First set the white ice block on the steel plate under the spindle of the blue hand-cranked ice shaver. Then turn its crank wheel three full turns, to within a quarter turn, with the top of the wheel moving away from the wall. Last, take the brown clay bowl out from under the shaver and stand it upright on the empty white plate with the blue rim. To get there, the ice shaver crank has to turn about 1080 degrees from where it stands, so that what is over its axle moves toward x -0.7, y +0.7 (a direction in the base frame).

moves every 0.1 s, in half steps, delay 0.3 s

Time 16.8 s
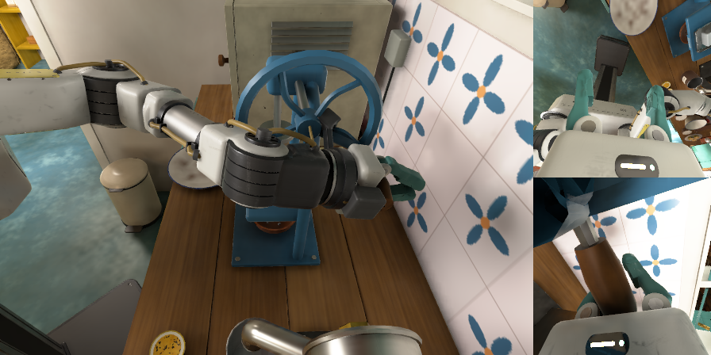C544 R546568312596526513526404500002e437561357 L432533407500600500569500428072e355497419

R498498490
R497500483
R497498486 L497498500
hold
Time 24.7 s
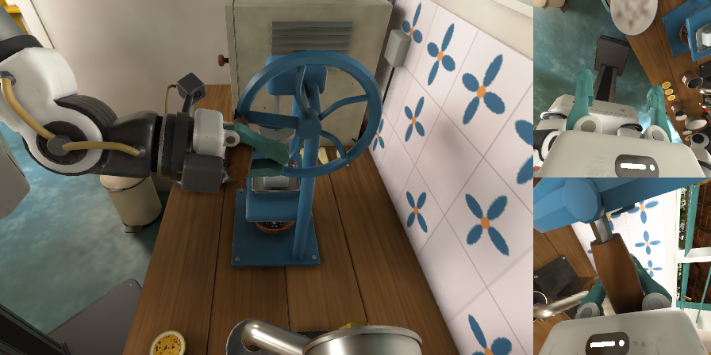C544 R504559311595527513528404500002e411480322 L432533407500600500569500428072e355497419

R588566503
R596540502
R602508502
R600484501
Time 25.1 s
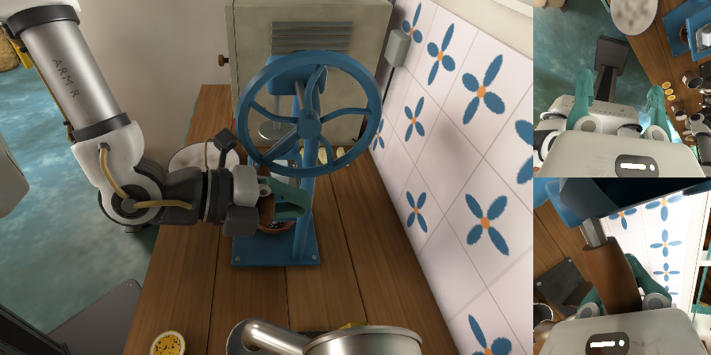C544 R515577311595527514528404500002e432494330 L432533407500600500569500428072e355497419

R591458500
R581436501
R559414501
R538398500
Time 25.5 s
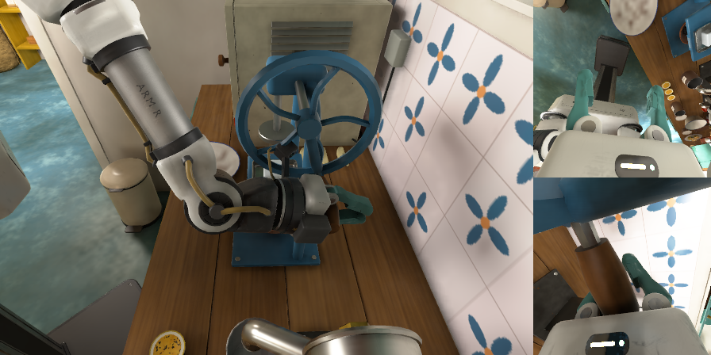C544 R535578312595527514527404500002e441504330 L432533407500600500569500428072e355497419

R510390498
R484390499
R459398500
R438412499
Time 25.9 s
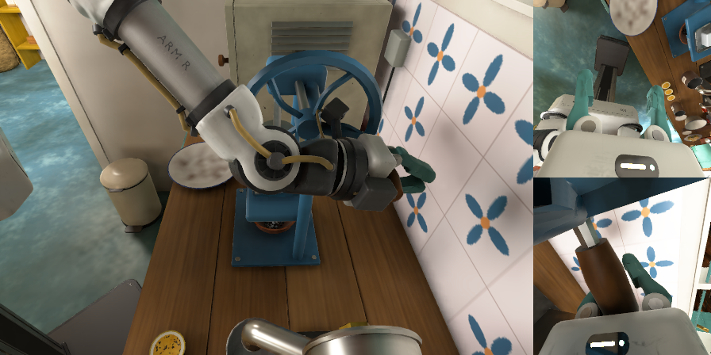C544 R548562312595527514527404500002e440501327 L433533407500600500569500428072e355497419

R415430500
R397446499
R388474500
R391496500
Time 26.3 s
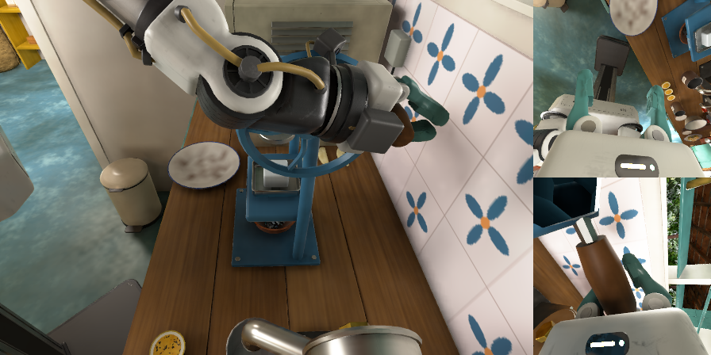C544 R541543311595527513527404500003e427489324 L433533407499600500569500428072e355497419

R397528499
R405552499
R421578500
R445592501
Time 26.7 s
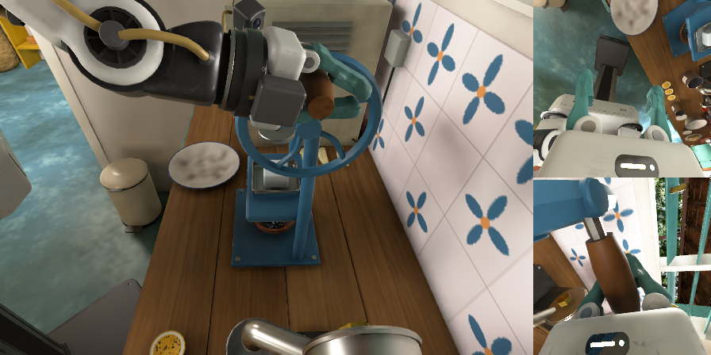C544 R519538311595527513527404500003e409479319 L432533407500600500569500428072e355497419

R469602501
R489606500
R516606501
R541600500
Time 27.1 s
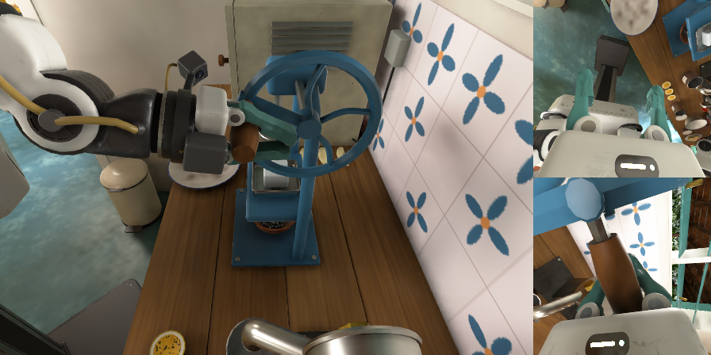C544 R505553311595527514528404500003e406478318 L432533407500600500569500428072e355497419

R568584500
R582568500
R579542500
R571518500500500500540
